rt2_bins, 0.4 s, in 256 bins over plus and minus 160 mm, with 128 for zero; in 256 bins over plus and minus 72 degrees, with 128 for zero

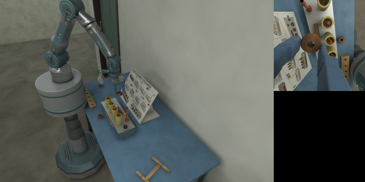R 339 -342 270, 1 0 -100, -87 49 -1, 43. Base. Camera -8 -1268 1009, 39 70 -60, 88 -48 1

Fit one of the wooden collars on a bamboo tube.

0 90 107 92 128 128 142 160 128 128 128
